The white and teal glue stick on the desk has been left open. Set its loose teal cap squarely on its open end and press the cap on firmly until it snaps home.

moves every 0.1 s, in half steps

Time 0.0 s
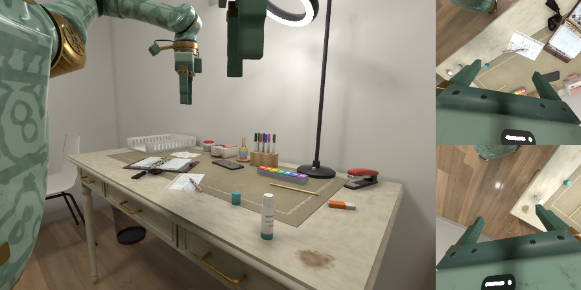C510 R506492314499600499497501600110e494443243 L477499415500600501497499600110e408425425

hold
R499498498 L500502500
R497496499e500502500 L500508500e504498491
Re503506501 L500518500e506502486
Re503512501 L499526498e506512486
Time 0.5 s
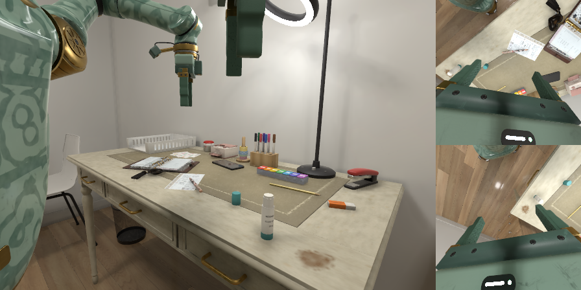C510 R505492314499600499497501600110e494444243 L477501415500600501497499600110e409425424

Re503512501 L502530499e504520486
Re504516503 L500534500500500500500e504524486
Re504516503 L498538501e502528487
Re504516503 L498536501e502530487
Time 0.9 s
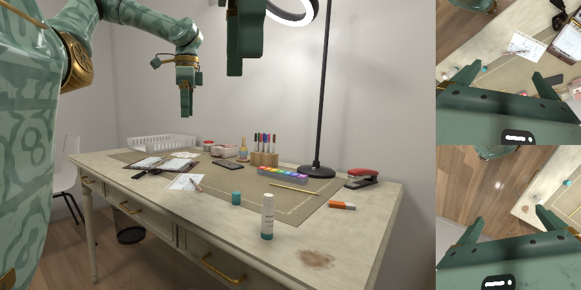C510 R506492314499600499497501600110e495447243 L477508414500600501497499600110e410430421

Re504516503 L499534498e501530488
R500500500e504516503 L499530498e501526488
Re504512503 L497524499e500520491
Re503510501 L497516499e498512492
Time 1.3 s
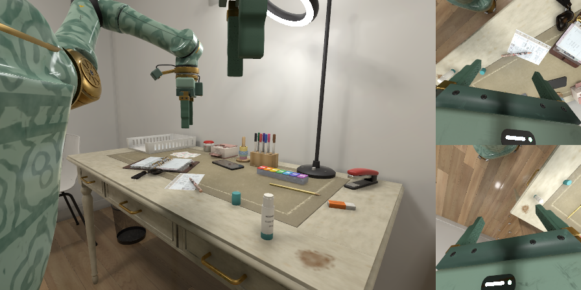C510 R506492314499600499497501600110e496450243 L477516414500600501497499600110e410435419

R497500499 Le499504494
L498502501
L498500501
hold
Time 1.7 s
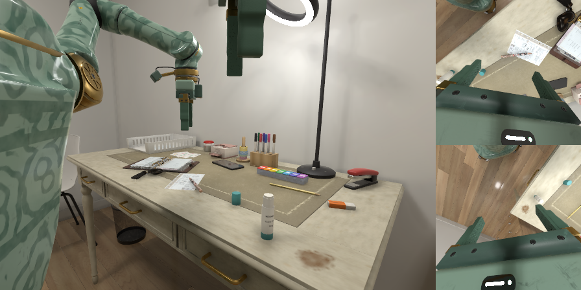C510 R506491314499600499497501600110e496451244 L477516414500600501497499600110e410436418

hold
L501500497500500500488
L510504493e508510511
L521510484500500500488e521522527
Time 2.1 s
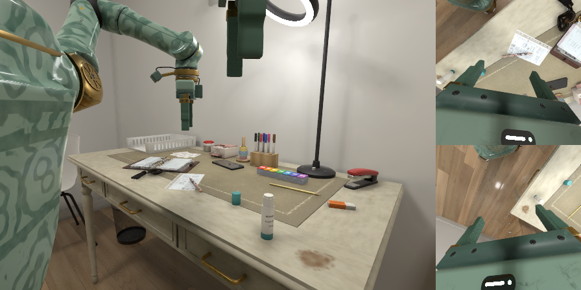C510 R506492314499600499497501600110e496451244 L478517414500600501497499600098e411436419

L541522471e548534543
L560532459500500500488e576528536
L572544448
L576550443499500498489
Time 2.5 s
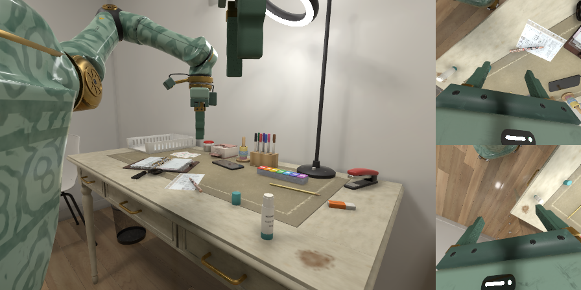C510 R506492314499600499497501600110e496451244 L489523406499600501497499600075e426441425

L576554443
L572558448498498496488
L568568452
L559574457497500499500e595540490
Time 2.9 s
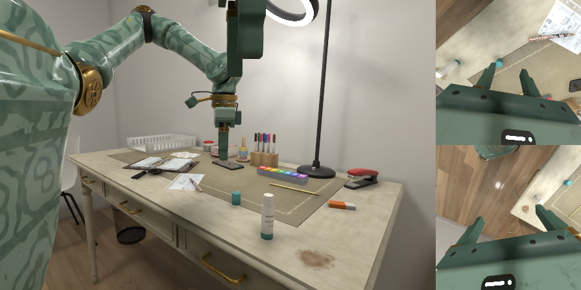C510 R506492314499600499497501600110e496451244 L503534397500600501496499600052e450444422

L542570468e573546497
L526562481e551536498
L512544489e530522497
L503526494
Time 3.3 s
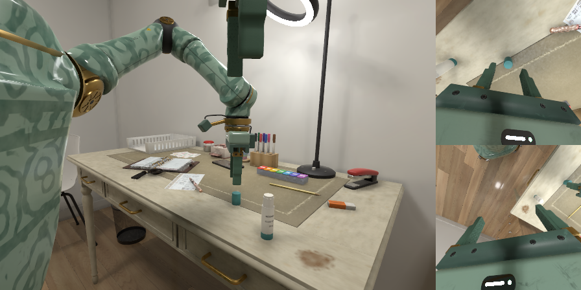C510 R506492314499600499497501600110e496451244 L512549391499600500496500600052e462451420

L502512499
L500504500499500498500
hold
hold
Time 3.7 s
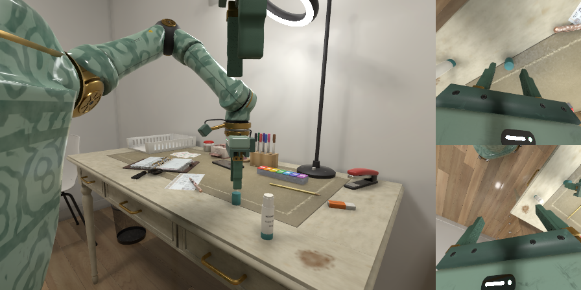C510 R506492314499600499497501600110e496451244 L512551391500600500496500600052e463452421

L500500500
hold
L500500500500500500497
L498506501
L498514501500500500497
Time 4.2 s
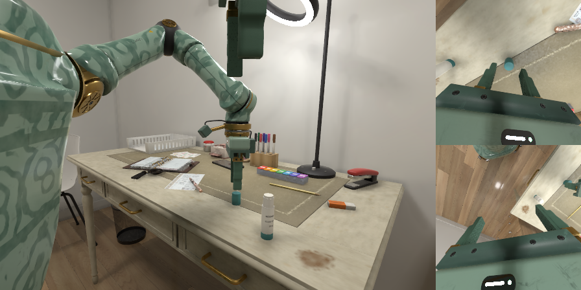C510 R506492314499600499497501600110e496451244 L512552391500600500496500600046e463452421

L498526501
L501534502
L501536502
L500530500
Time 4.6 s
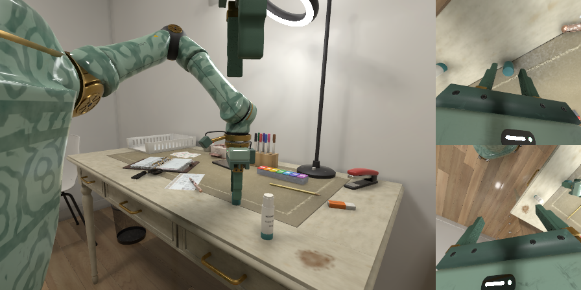C510 R506492314499600499497501600110e496451244 L512559391500600500496500600046e467456420

L497520499
L497512499502500499497
hold
hold
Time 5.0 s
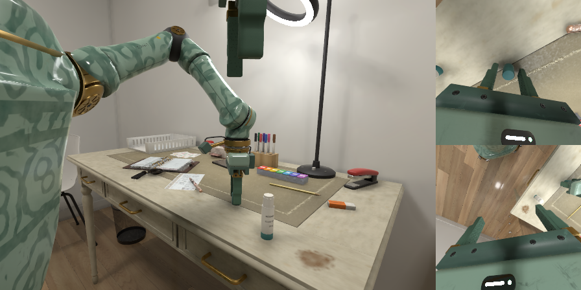C510 R506492314499600499497501600110e496451244 L512561391500600501496499600043e469457420

hold
L498500501500500500467
hold
hold
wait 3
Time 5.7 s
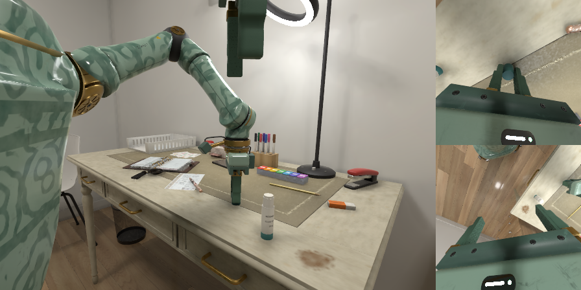C510 R506492314499600499497501600110e496451244 L512561391500600501496499600023e468457420

L499488498499500498500
L501472497500500496500
L503448496500500491500
L504426491499500489500
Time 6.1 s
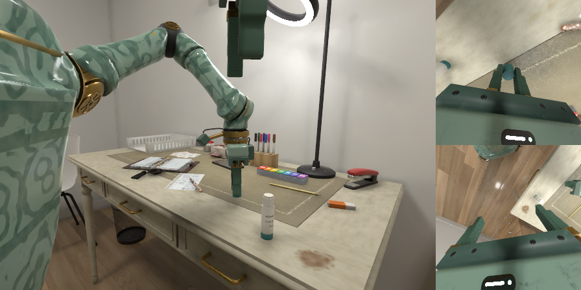C510 R506492314499600499497501600110e496451244 L513554390505600500496500600023e465454421

L506412481501500488500
L509410466502500487500e464464497
L515418447501500486500e479476495
L518432432500500487500e500488491
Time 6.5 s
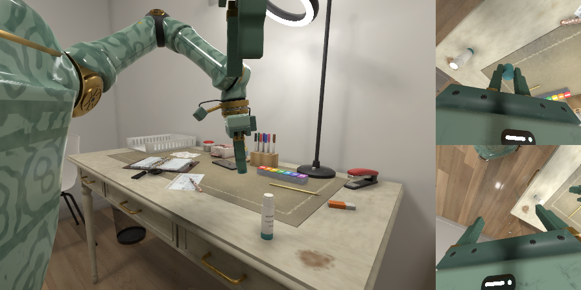C510 R506492314499600499497501600110e496451244 L515536382515599501496500600023e457446420

L519450417500500487500e521496484
L521466407500500487500e539506479
L521482407499500485500e548508472
L520494414499500485500e553512467
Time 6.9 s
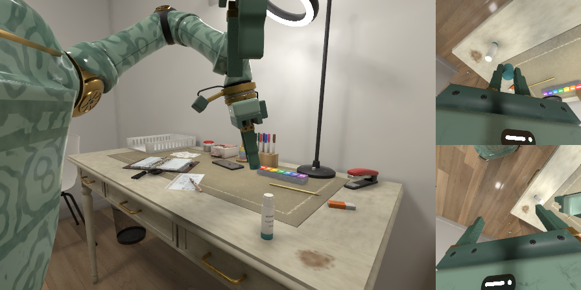C510 R506492314499600499497501600110e496451244 L520530363525597502495499600023e465446415

L516504428498502488500e547516470
L513510443498502492500e541518476
L508512464497500495500e530522488
L504510482498500496500e519518497
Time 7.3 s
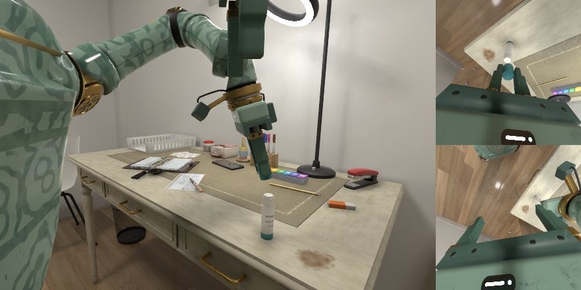C510 R506492314499600499497501600110e496451244 L523531353530595501496500600023e473449410

L499508494e509516504
L499504498e506514506
Le504510503
hold
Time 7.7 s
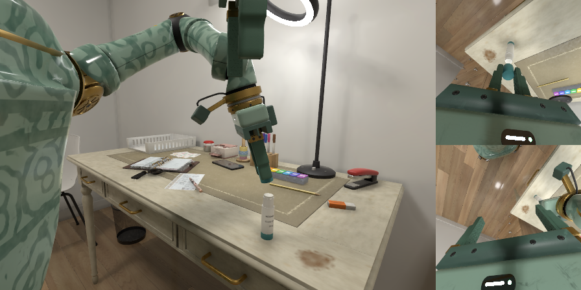C510 R506492314499600499497501600110e496451244 L523532352531595501496500600023e475452410

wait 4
L497498499
hold
hold
hold
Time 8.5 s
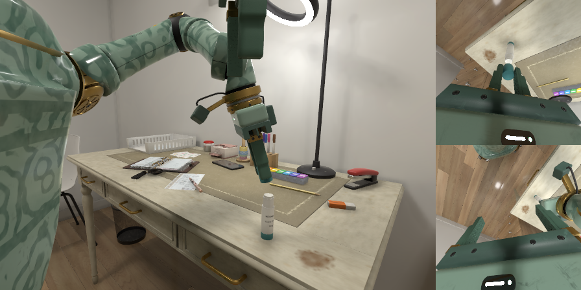C510 R506492314499600499497501600110e496451244 L523532352531595501496500600023e475452410

L500506500e505510502
L500514500e509518504
L500520500e512524505
L499520498e511526508
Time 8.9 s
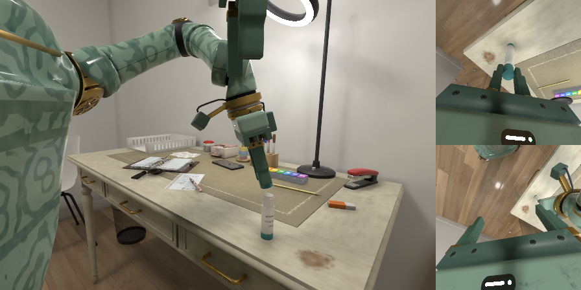C510 R506492314499600499497501600110e496451244 L523535352531595501496500600023e476455411

L499518498e509524509
L500514500e509522504
L500510500e506516503
L500506500e504516507
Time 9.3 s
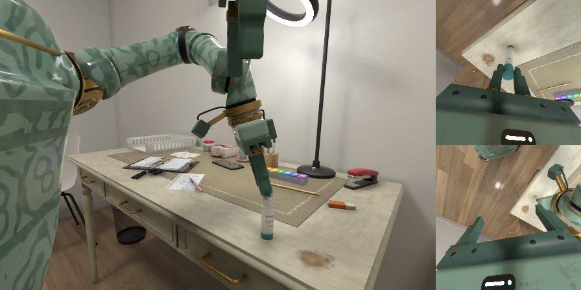C510 R506492314499600499497501600110e496451244 L523539352531595501496500600023e478459412

L500502500e503514505
L502502499
L504500500
L507500501
